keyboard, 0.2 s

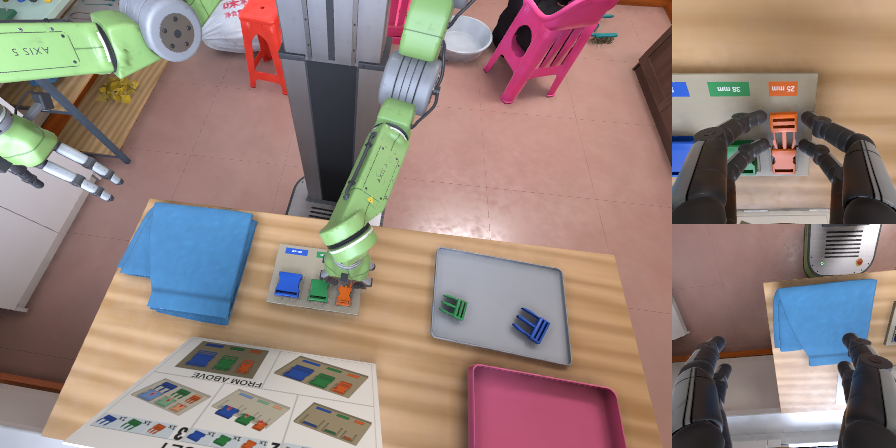R -503 475 314, 0 100 0, 98 0 -21, 126, tips 18 -74 147, 18 74 147, -18 74 147, -18 -74 147. L 13 705 190, 1 100 0, 98 -1 -17, 37, tips 18 26 146, 18 -27 146, -18 -25 146, -18 26 146. Base. Camera 733, -2 91 42, 100 2 0

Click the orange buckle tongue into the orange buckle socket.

L> d1 r8 w5 q1 x1 index 0 1 0 middle 0 1 0
